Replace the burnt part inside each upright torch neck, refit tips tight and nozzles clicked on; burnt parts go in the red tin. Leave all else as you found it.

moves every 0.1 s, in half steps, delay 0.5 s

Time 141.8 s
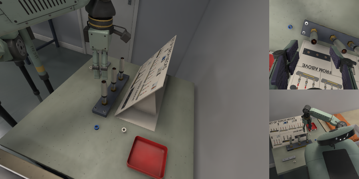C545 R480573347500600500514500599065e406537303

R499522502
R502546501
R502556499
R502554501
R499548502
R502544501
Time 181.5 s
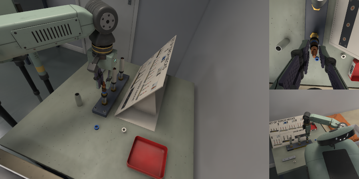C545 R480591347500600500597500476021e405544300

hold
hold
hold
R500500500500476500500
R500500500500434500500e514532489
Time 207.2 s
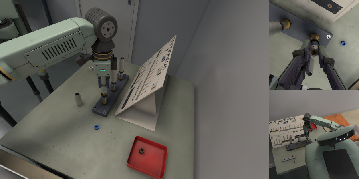C545 R480596347500600500514500401016e409557296

hold
hold
hold
hold
hold
R500480500
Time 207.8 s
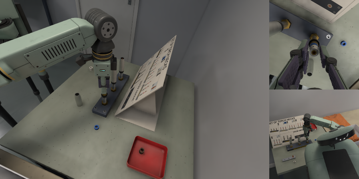C545 R480596347500600500514500401028e409557296

R499460504
R495442517
R489436536
R484446560
R478462581
R477490587499502502500e525466528
R475510586500506500500
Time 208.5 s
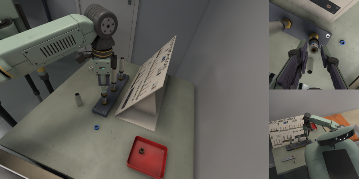C545 R480591348500600500514500401028e410554297

R475532586500508500500
R475544591502508501500
R474550595502508501500
R475552593502510501500e558520530
R475550593502510501500e565528534
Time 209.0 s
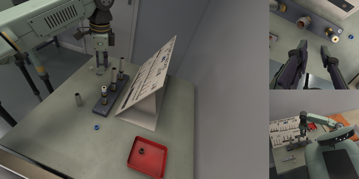C545 R475581365500600500513500401028e415545304

R475552591502510501500e561518541
R476550581502510501500e559526540
R480548567500510500500e554534535
R485548550502508501500
R493546531502508501500
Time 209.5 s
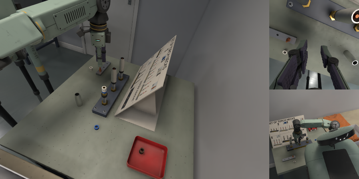C545 R469593389500600500505500400028e428547312

R495534515502508499500
R498526508501506498500
R499512502500504500500
hold
hold
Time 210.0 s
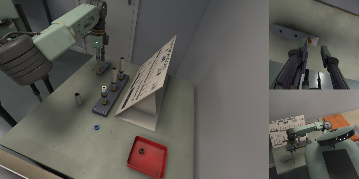C545 R464606406499600500497500400028e440552320

R501516498
R501532498
R501538498
R500532500
R500526500
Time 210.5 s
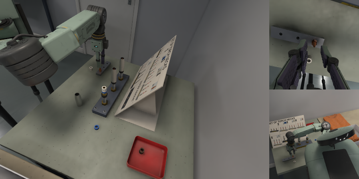C545 R463610408500600500493500400028e441553321

R500522500
R500518500
R500512500
hold
R500502500
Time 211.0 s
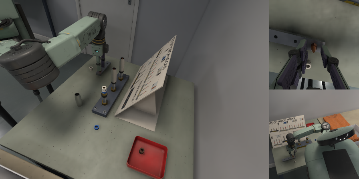C545 R464617408500600500493500400028e442556320

R500500500500500500472
hold
hold
hold
hold
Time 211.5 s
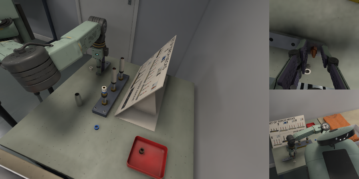C545 R464621408500600500493500400028e442558320

hold
hold
hold
hold
hold
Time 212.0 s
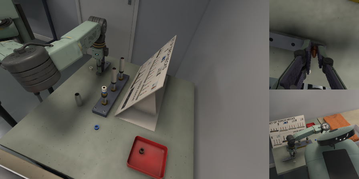C545 R464621408500600500493500400012e442558320

hold
hold
R500486500
R501470498
R502452486
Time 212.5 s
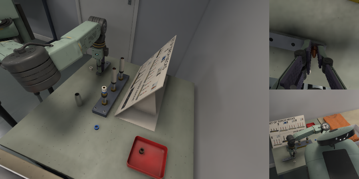C545 R464621408500600500493500400012e442558320

R507442471
R515432448500496500500
R520432431500492500500
R523434421500490500500
R522436417500488500500
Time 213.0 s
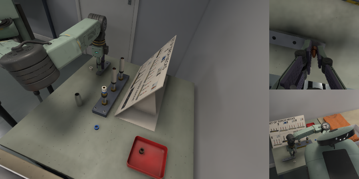C545 R464614406500600500493500400010e441555319

R523436413498486501500
R523438415498486501500
R525438416498486499500
R525440416498486499500e456474481
R526448412498486499500e449464483
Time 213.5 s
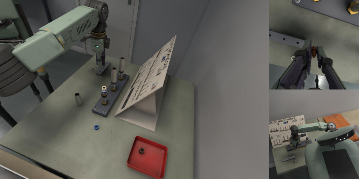C545 R469598389500600501500501400010e429554309

R526456410498486499500e457480483
R525474414498486499500e473504484
R523488421498486499500e482514484
R517504436498486499500e485514487
R514514452498486499500e482502491
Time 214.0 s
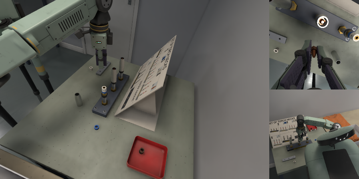C545 R475581365500600501514501401010e418550303

R508520471500488500500e483492495
R504518487500492500500e487492496
R501512498e492498498
R500504500
hold
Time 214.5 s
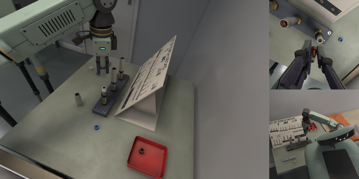C545 R480580349500600500525500403010e412552299

hold
R500508500
R501518498
R501524498
R500522500
R500516500
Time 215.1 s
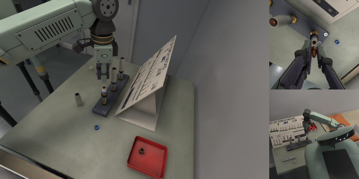C545 R480582347500600500529500404010e410551298

R500512500
R500510500
R500508500
R500508500
R500508500
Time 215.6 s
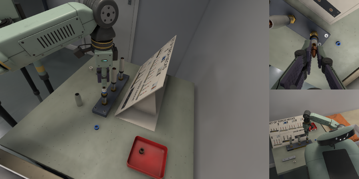C545 R480587347500600500528500404010e410553297

R500508500
R500506500
R500504500
R500502500
R500502500
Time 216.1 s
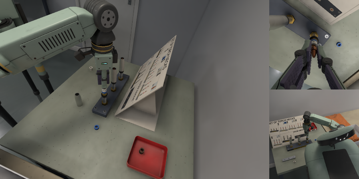C545 R480590347500600500528500404010e410554297

R500502500
hold
hold
R500502500500542500500
R500502500500586500500
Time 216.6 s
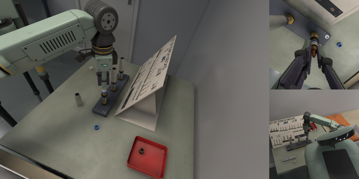C545 R480591347500600500528500404010e410555297

R500502500500608500500
R500502500500608500500e480454511
R500502500500608500500
R502502501500610500500e493484504
R502502501500610500500e499498502
R502502501500610500500e502506499
R502502501500610500500e499496502
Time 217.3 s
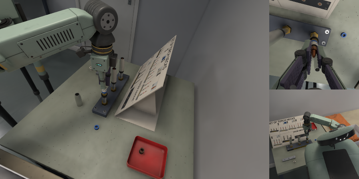C545 R480591347500600500463500407010e406548298

R502502499500610500500e501502498
R502502499500610500500e498496501
R502502499500608500500e501504498
R502502499500610500500e499498502
R502502499500610500500e501502498
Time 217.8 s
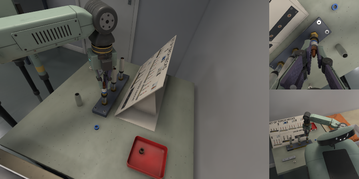C545 R480591347500600500405500469010e405545299

R502502499500610500500e503508497
R502502499500608500500e502504499
R501502498500610500500e501504498
R501502498500610500500e498500499
R501502498500608500500e500502500
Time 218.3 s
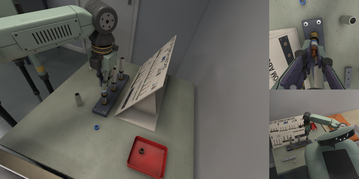C545 R480591347500600500421500561010e405545299

R501502498500608500500e498498501
R501502498500610500500e501502498
R501504498500610500500e498498499
R501504498500612500500e503510497
R501504498500612500500e498502499
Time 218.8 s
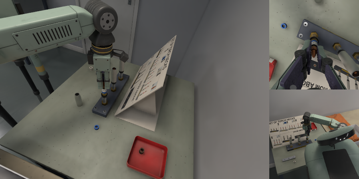C545 R480591347500600500505500600010e405545299

R500504500500608500500e501506496
R500504500500608500500e498494501
R500504500500610500500e498498499
R500504500500600500500e496496501
R500504500500566500500
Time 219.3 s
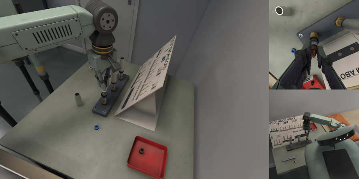C545 R480591347500600500586500551010e406545299

R500504500500526500500
hold
hold
R500504500500498500510
hold
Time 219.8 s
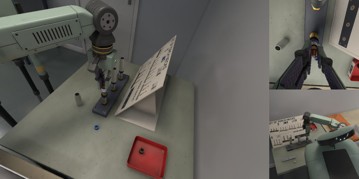C545 R480591347500600500593500462010e405544300

R500502500
hold
R500498500500492500500
R500500500500456500500e509524492
R500500500500414500500
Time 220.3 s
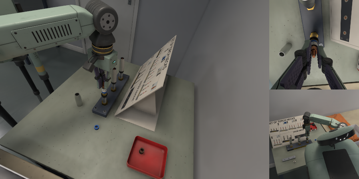C545 R480591347500600500591500458018e405544300

R500500500500390500500
R500500500500388500500
R500500500500386500500e512528493
R500500500500390500500e507512498
R499500502500386500500e500498500
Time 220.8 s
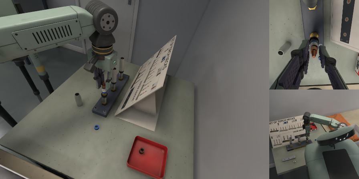C545 R480591347500600500597500477021e406548298

R499500502500388500500e500500500
R500500500500386500500e502506499
R500500500500386500500e500502500
R502500501500388500500e500500500
R500500500500388500500e498494501
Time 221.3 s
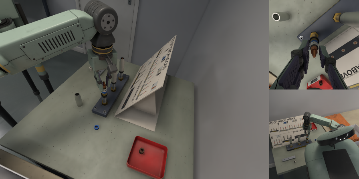C545 R480591347500600500572500569021e409553297

R500500500501386498500e500500500
R500500500501388498500e496498499
R500500500500388500500e500500500
R500498500500386500500e499496502
R500500500500388500500
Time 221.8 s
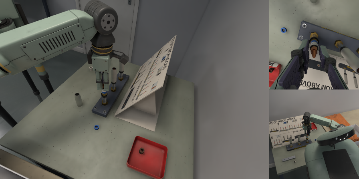C545 R480591347500600500469500595021e409553297

R501500498500386500500e500500500
R500500500500386500500e502500501
R500498500500386500500e496490501
R499500502500388500500e502504499
R501500498500386500500e498494501
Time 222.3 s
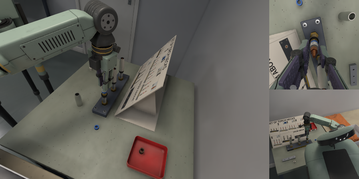C545 R480591347500600500403500526021e409554297

R500500500500386500500e502502501
R500498500501388498500e496494501
R499500502501388498500e502506499
R500500500500396500500
R500500500500430500500
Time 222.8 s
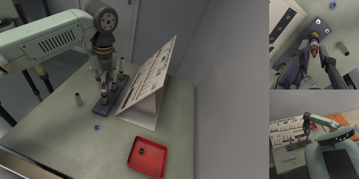C545 R480591347500600500427500431021e409554297

hold
hold
R500500500500500500479
hold
hold
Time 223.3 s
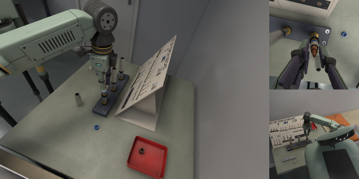C545 R480591347500600501504501400021e410556296

hold
hold
hold
hold
hold
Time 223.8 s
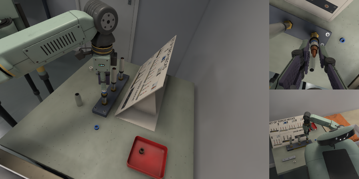C545 R480591347500600500509500400013e410557296

R500500500500508500500
R500500500500544500500
R500500500500586500500
R499500502500610500500e481454509
R499500502500616500500
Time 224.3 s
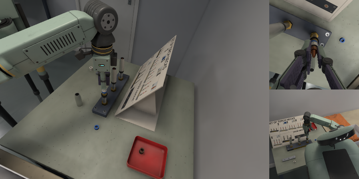C545 R480591347500600500509500400011e410557296

R502500501500614500500
R502500501500614500500e493478508
R502500501500614500500e494486505
R502500501500614500500e500500500
R502500501500614500500e500500500
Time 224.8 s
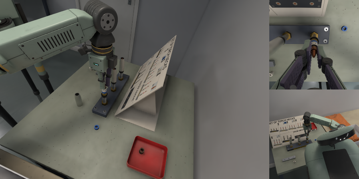C545 R480591347500600500450500413010e407549298

R502500501500614500500e502506499
R502500501500614500500e498496501
R502500501500616500500e500500500
R502500501500614500500e503508497
R502500499500614500500e501504498
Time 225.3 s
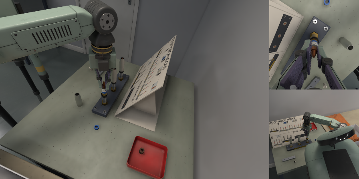C545 R480591347500600500400500497010e405545299

R502500499500614500500e500500500
R501500498500616500500e498496501
R501500498500612500500e501508496
R501500498500614500500e496498499
R501500498500616500500e500500500
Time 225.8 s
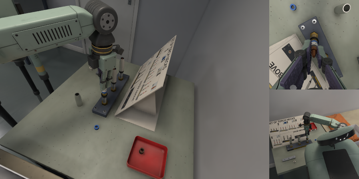C545 R480591347500600500444500583010e406545299

R500500500500616500500e500500500
R500500500500616500500e502506499
R500500500500616500500e498496501
R500500500500612500500e500498500
R500500500500616500500e498494501
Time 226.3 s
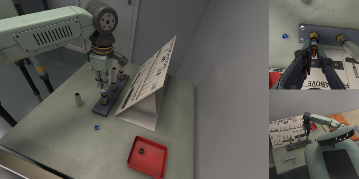C545 R480591347500600500541500591010e405545299

R500500500500616500500e500500500
R500500500500608500500
R500500500500570500500
hold
hold
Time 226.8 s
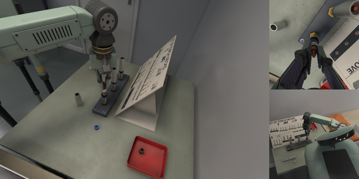C545 R480591347500600500599500513010e405545299

R500500500500500500500
R500500500500500500510
hold
R500500500
hold
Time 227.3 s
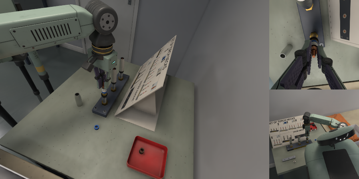C545 R480591347500600500588500452010e404542300

R500500500500492500500
R500500500500456500500e509526490
R500500500500416500500
R500500500500392500500
R500500500500386500500
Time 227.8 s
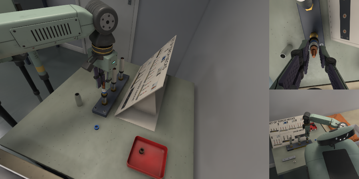C545 R480591347500600500588500452021e404542300

R500500500500386500500
R500500500500388500500e509518496
R500502500500386500500
R500500500500388500500e499496502
R502500501500388500500e500500500
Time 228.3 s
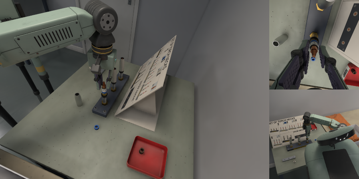C545 R480591347500600500598500521021e408551297

R500498500498386499500e495488503
R499500502501386498500e501504498
R500500500500386500500e498500499
R500500500500388500500e502506499
R500500500500386500500e496498499
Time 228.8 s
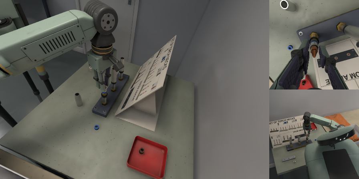C545 R480591347500600500545500589021e409554297

R500500500500388500500e498498499
R500500500500388500500e498494501
R500500500500388500500e500500500
R500500500500388500500e498498499
R500500500500386500500e500500500
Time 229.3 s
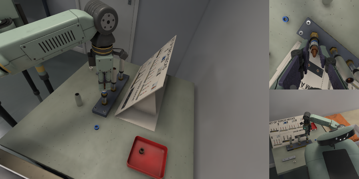C545 R480591347500600500448500585021e409554297

R500500500500386500500e502508499
R500500500500386500500e501504498
R500500500500386500500e501504498
R500500500500386500500e498494501
R500500500500386500500e500500500
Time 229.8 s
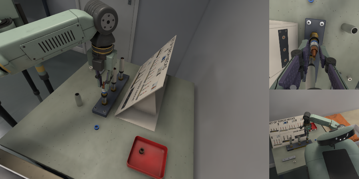C545 R480591347500600500400500502021e409553297

R500500500500386500500e498494501
R500500500500394500500
R500500500500430500500
R502500501500472500500
hold
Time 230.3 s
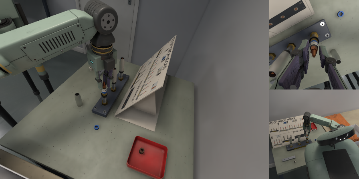C545 R480591347500600500453500411021e409554297

R500500500500500500479
hold
hold
hold
hold
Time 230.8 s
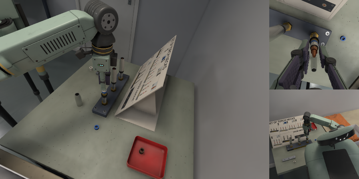C545 R480591347500600500503500400021e410556297

hold
hold
hold
R500500500500508500500
R500500500500544500500e489478503
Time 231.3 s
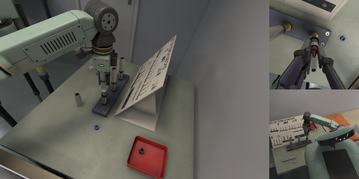C545 R480591347500600500503500400012e410556297

R500500500500586500500
R500500500500608500500
R500500500500612500500
R500500500500614500500
R502500501500614500500e492480506
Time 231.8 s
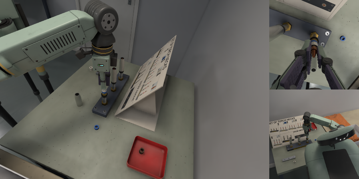C545 R480591347500600500498500400011e409554297

R502500501500616500500e501502498
R502500501500614500500e501504498
R502500501500612500500e500502500
R502500501500614500500e498496501
R502500501500614500500e503508497
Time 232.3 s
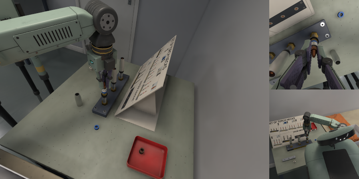C545 R480591347500600500417500444010e405545299

R502500501500614500500e500498500
R502500501500616500500e502504499
R502500501500614500500e497492503
R502500499500614500500e500502500
R501500498500616500500e500500500
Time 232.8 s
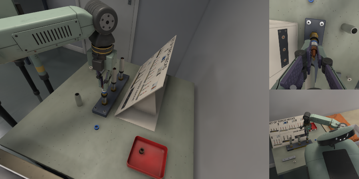C545 R480591347500600500408500540010e405545299

R501500498500612500500e503506497
R501500498500612500500e499496502
R501500498500614500500e500500500
R500500500500612500500e502506499
R500500500500612500500e502502501
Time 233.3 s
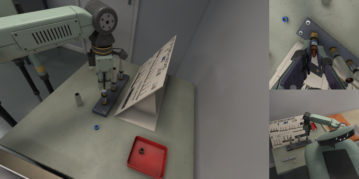C545 R480591347500600500486500599010e405545299

R500500500500614500500e500500500
R500500500500612500500e498494501
R500500500500614500500e500498500
R500500500502614501500e498496501
R500500500502606501500
